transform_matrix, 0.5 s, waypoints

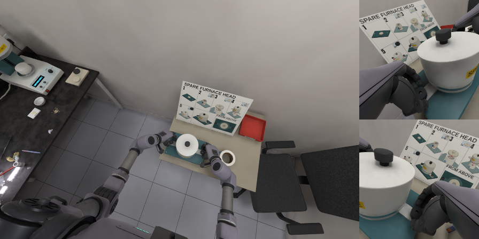R 385 -85 865, -5 28 -96, 99 16 0, 36, tips 14 22 124, 23 72 125, 5 72 125, -11 40 66, -27 38 60. L 384 133 864, -9 -25 -96, -94 35 0, 35, tips 15 -22 124, 23 -72 125, 5 -72 125, -11 -40 67, -27 -38 60. Base. Camera 213 17 1781, 34 11 -93, 31 -95 0
right matrix: -0.158 0.986 -0.045 0.385 0.947 0.165 0.277 -0.085 0.280 0.001 -0.960 0.865; gripper: 0.036; thumb: 0.014 0.022 0.124; index: 0.023 0.072 0.125; middle: 0.005 0.072 0.125; ring: -0.011 0.040 0.066; little: -0.027 0.038 0.060
left matrix: -0.339 -0.936 -0.093 0.384 -0.903 0.351 -0.248 0.133 0.264 0.000 -0.964 0.864; gripper: 0.035; thumb: 0.015 -0.022 0.124; index: 0.023 -0.072 0.125; middle: 0.005 -0.072 0.125; ring: -0.011 -0.040 0.067; little: -0.027 -0.038 0.060
base: 0.000 0.000 0.000

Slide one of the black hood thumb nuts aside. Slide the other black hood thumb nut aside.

right matrix: -0.131 0.990 -0.046 0.384 0.942 0.139 0.305 -0.085 0.308 -0.004 -0.951 0.865; thumb: 0.015 0.021 0.124; index: 0.022 0.072 0.126; ring: -0.011 0.040 0.065
left matrix: -0.449 -0.883 -0.139 0.384 -0.840 0.470 -0.271 0.135 0.304 -0.005 -0.953 0.866; gripper: 0.036; ring: -0.011 -0.039 0.066
